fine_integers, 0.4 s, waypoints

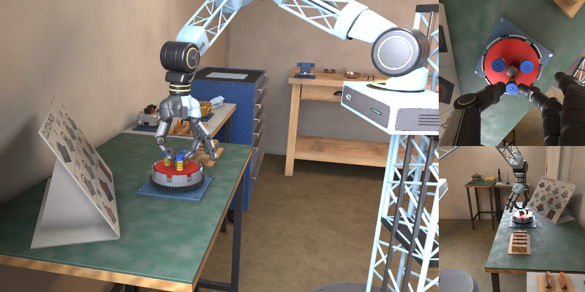R 693 41 965, 0 0 -100, -97 -24 0, 21, tips 0 -23 176, 30 94 176, 0 21 177, -30 94 176. Base. Camera 664 1191 1353, -7 -95 -30, -100 6 3
69346,4057,96490,24728,-19336,35,2079,0,-2348,17556,3034,9387,17614,0,2061,17727,-3034,9421,17623,0,0,0

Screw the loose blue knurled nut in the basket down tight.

69379,4216,96544,16399,-26755,4,577,0,-1587,17267,3034,9394,17597,0,915,17335,-3034,9502,17611,0,0,4
